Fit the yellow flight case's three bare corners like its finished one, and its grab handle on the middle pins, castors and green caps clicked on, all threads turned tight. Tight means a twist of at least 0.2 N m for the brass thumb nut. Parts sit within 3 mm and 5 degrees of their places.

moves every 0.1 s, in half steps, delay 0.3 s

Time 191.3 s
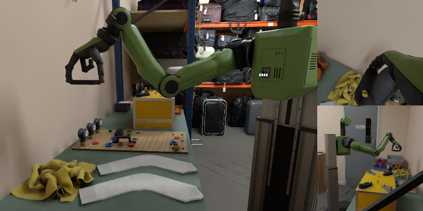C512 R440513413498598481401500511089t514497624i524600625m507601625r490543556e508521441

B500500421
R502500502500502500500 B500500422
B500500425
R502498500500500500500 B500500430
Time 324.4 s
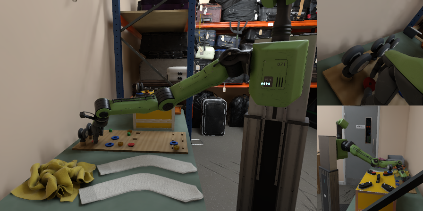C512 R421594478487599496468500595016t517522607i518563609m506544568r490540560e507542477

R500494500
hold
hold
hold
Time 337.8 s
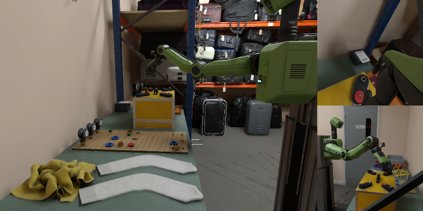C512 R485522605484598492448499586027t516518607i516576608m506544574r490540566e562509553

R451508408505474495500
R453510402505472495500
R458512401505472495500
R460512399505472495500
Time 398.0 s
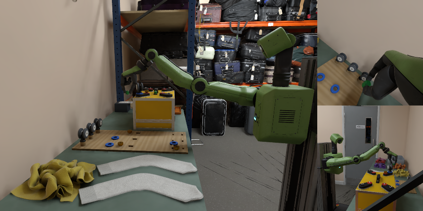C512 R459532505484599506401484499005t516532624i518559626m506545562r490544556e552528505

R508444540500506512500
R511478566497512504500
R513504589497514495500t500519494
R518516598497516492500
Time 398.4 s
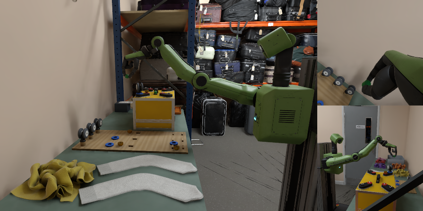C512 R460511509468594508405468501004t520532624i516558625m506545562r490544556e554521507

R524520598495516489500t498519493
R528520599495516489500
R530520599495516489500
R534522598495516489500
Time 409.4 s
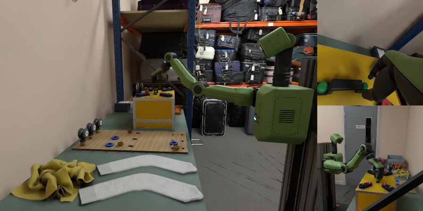C512 R497539589500600500417500556016t515524625i515568626m506543574r490540566e565539549

R500518500500502500500
R500512500
R500506498500502500500
hold
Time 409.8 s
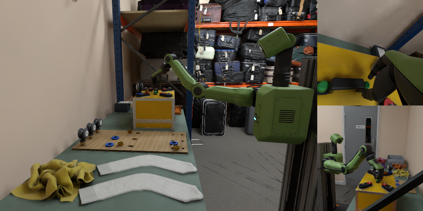C512 R497542589500600500418500557016t515525625i515568626m506543574r490540566e565542549

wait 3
Rt500506500i500494500
hold
Rt500506500i500493500
Rt500500499i500493499
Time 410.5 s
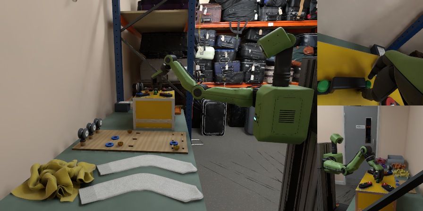C512 R497543589500600500418500558015t515525625i515568626m506543574r490540566e565543549

Ri500493499
R500500500t501507498i501494498r500500499
Rt501515497i502488496m500500497r500500497
Rt502521494i503482492
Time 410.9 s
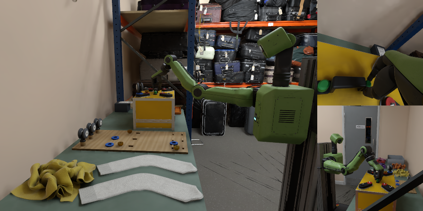C512 R497543589500600500418500558008t515529625i515561626m506543574r490540566e565543549

Rt502514496i503485495m500500497r500500497
Rt502508498i502490497m500500497r500500497
Rm500500497r500500497
R500496498t501508498m500500497r500500497
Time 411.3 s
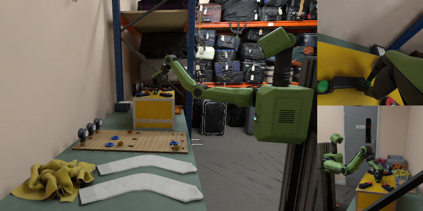C512 R497543589500600500418500558004t514532624i516559625m506544572r490540563e565543549

Rm500500497r500501497
R500494498500498500500
Rt501511497i501488496m500500497r500501498
Rt502513496i502486495m500500497r500501498
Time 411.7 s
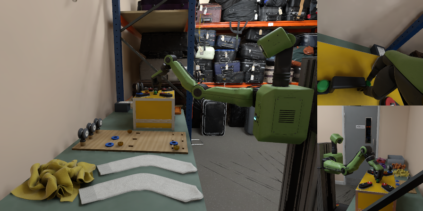C512 R497543589500600500418500558005t515532624i516560626m506544569r490540560e565542549

Rt502515495i502485494m500500497
Rt502517494i503483493m500501498r500501499
Rt502519494i503481493r500501499
Rt503520493i504481492m500501499
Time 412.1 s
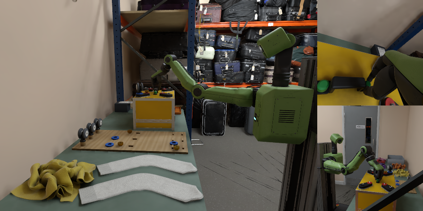C512 R497543589500600500418500557005t515532624i516559626m507544565r490542557e565542549

hold
Ri503480492
hold
Rt501510497i501490496
Rt501500500i502499500
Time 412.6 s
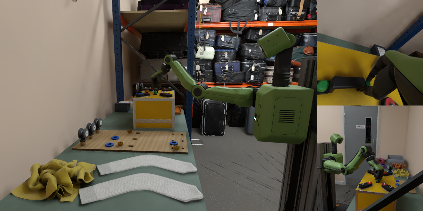C512 R497542590500600500418500557005t515532624i518559626m507545563r490543556e565542549

Rt501498500i502501500
R500496498t501497500i501502500
Rt501497500i501503500
Rt501493500i500508500m500499503r500499502
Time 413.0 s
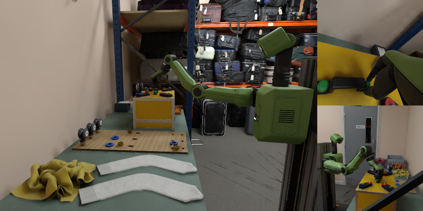C512 R497542589500600500418500557006t514532624i517560626m507545563r490543556e565542549

Rt501492500i498507500m500499506r500499505
Rr500499506
Rt500499500i498502500m500500506r500499506
Rt500502500m500500506r500499505
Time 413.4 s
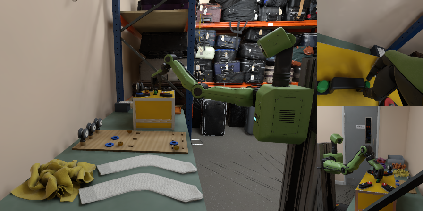C512 R497542589500600500418500557012t515527624i518564626m507545563r490542556e565541549

R500496500
R500490500500498500500r500499502
R500474500500494500500
R500456500500492502500r500500501
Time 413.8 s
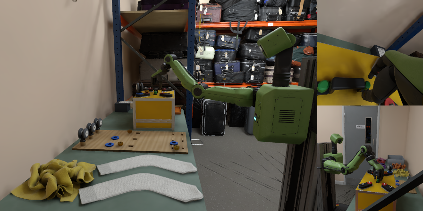C512 R497542589500600500418500557018t515523624i516569626m507544571r490541564e565542549

R500452500500490502500
R500464498500492500500
R500478498500494500500
hold
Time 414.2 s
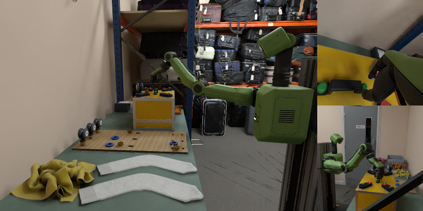C512 R497535589500600500416500554017t515524624i516570626m507544574r490540566e565532549

R500498500
hold
hold
hold
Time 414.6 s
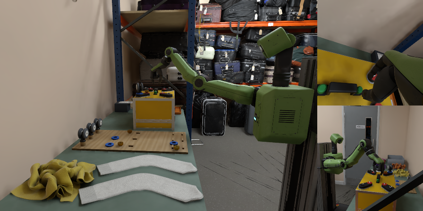C512 R497531589500600500414500551017t515524624i516570626m507544574r490540566e566529548

R500496500
R500488500e502486500
R500474500e500474500
R500460498e500460500
R500448498e502450500
R500442500e502440498
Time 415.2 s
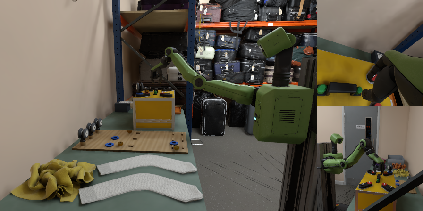C512 R497530589500600500414500550017t515524624i516570626m507544574r490540566e566528548

R498446500e502444498
R498450500e502450500
R498456500e500456500
R500456500e500456500
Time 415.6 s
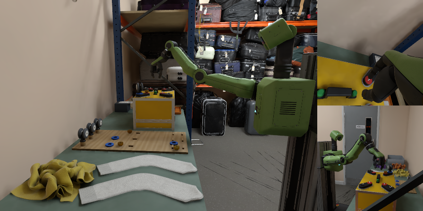C512 R497520589499600500413500550017t515524624i516570626m507544574r490540566e566517548

R500456500e500456500
R500454500e500454500
R498456500e500456500
R498456500e500458500
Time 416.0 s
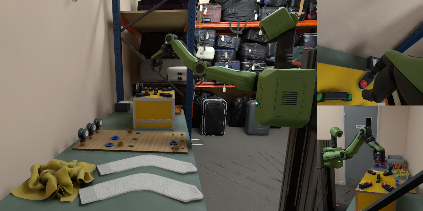C512 R497509589499600500413499550017t515524624i516570626m507544574r490540566e566507548

R500462500e498464500
R500474498e498476500
R500488500
hold
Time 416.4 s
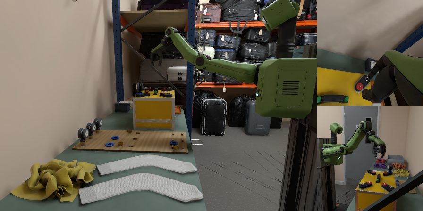C512 R497499589499600500413499550017t515524624i516570626m507544574r490540566e566497548

R500500500
hold
hold
B500500503
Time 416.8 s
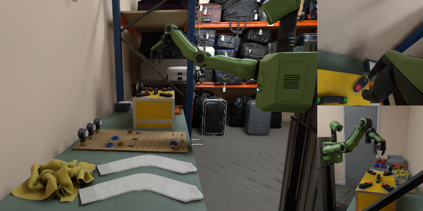C512 R497496589500600500414500550017t515524624i516570626m507544574r490540566e566494548

B500500513
B500500529
R497498495 B500500545
B500500558
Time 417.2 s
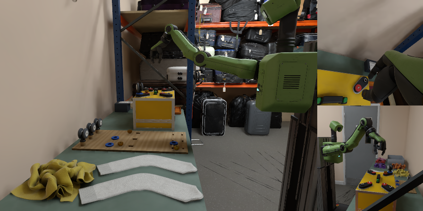C512 R496496589500600500413500550017t515524624i516570626m507544574r490540566e566494548

R497500493 B500500565
B500500568
R500500498500500500500 B500500566
B500500560
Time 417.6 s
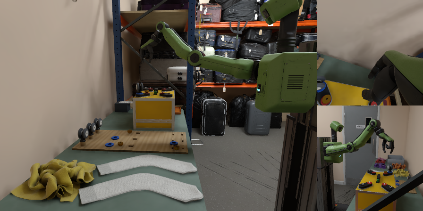C512 R478496566499600500407500537017t515524624i516570626m507544574r490540566e555493538

R502498500 B500500549
B500500536
R501498504 B500500519
R501500506
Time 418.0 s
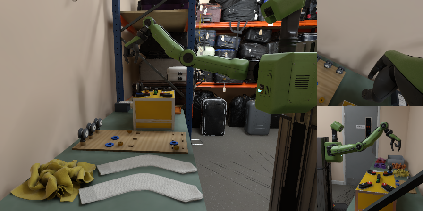C512 R460496531500600500402500518017t515524624i516570626m507544574r490540566e541494519

R501498506
hold
hold
R500500498
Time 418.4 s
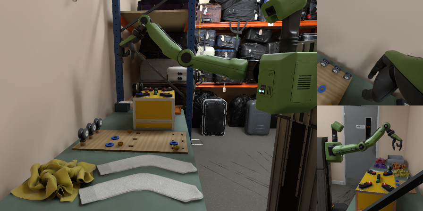C512 R457496523500600500401500513017t515524624i516570626m507544574r490540566e537494512

hold
hold
R498514498500502500500t500495500i500505499
R495532493500506500500
R490562488500510500500
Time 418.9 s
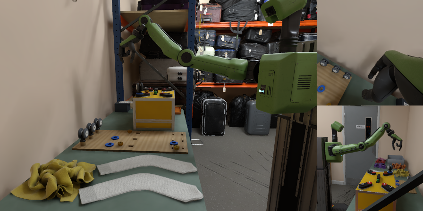C512 R457496523500600500401500513017t515524624i516570626m507544574r490540566e537494512

R488586484500512500500
R493602481500514498500
R499608480498514500500
R507606479498512500500
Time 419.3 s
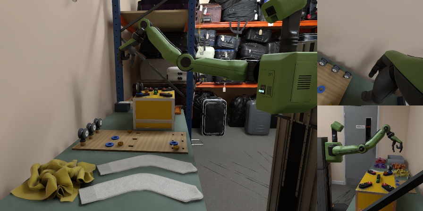C512 R456503522499600500402499518024t515520624i516574625m507544574r490540566e535501511

R513606480498512500500
R512606484498510500500
R512608488500508500500
R507608493
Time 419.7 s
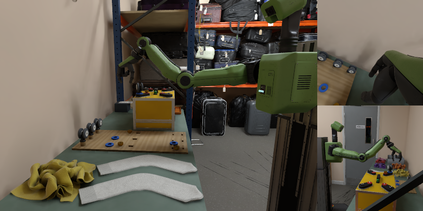C512 R456526518500600499404500527025t515520624i516574625m507544574r490540566e536524510

R503608496502502498500
R500608498
R500608498
R500596500
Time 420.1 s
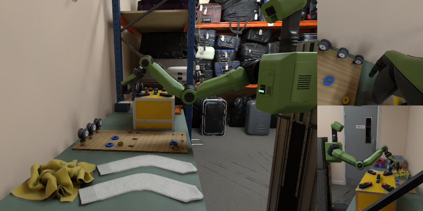C512 R458550515499600499406500533025t515520624i516574625m507544574r490540566e542544510

R500580500
R500552500
R500528500
R500510500
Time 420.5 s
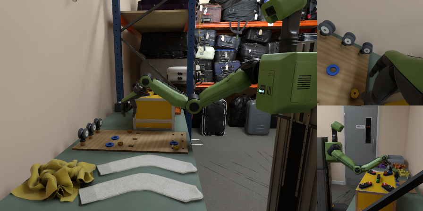C512 R458573515500600500406500534025t515520624i516575625m507544574r490540566e548555511

hold
hold
hold
hold
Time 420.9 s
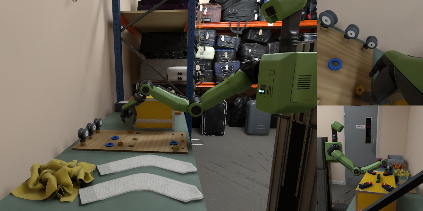C512 R458580515500600500406500534025t515520624i516575625m507544574r490540566e550558511

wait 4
R502508500
R502520500
R502536500
R502544500
R502544500
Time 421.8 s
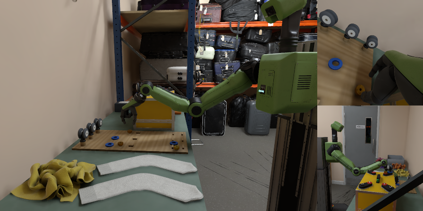C512 R458582515500600500406500534025t515520624i516575625m507544574r490540566e550559511

R502534500
R502520500
R500512500
hold
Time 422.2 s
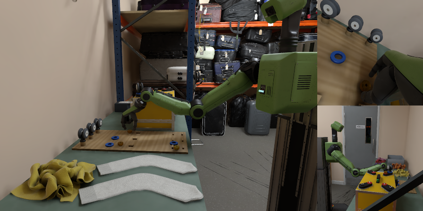C512 R459590515500600500406500533025t515520624i516575625m507544574r490540566e552562511

hold
hold
hold
hold
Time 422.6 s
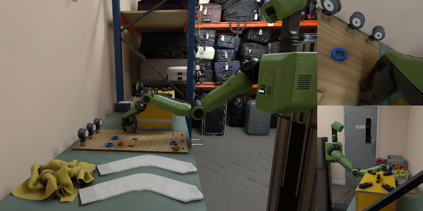C512 R459593515500600500406500533025t515520624i516575625m507544574r490540566e553563511

Rt500505500i500497500
hold
Rt500505500
Rt500504500i500497500
hold
Rt499503500i499497500
Rt499504500i499497500
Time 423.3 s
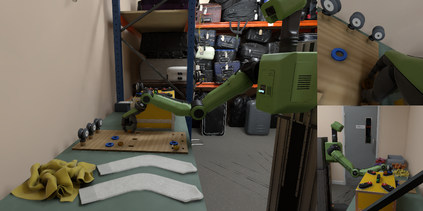C512 R459593515500600500406500533017t515525624i516571625m507544574r490540566e553563511

Rt500504500
Rt500504500i500497500
Rt501500500i500501500
Rt501507498i501493499m500500499r500500499
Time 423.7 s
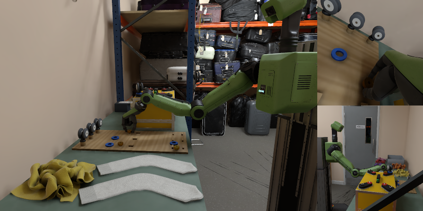C512 R459593515500600500406500533013t515528624i515568625m507544574r490540566e553563511

Rt501515495i502485496m500500497r500500497
Rt502520493i503480494
Rm500500497r500500497
R500496498t501519494i503480494m500500497r500500497
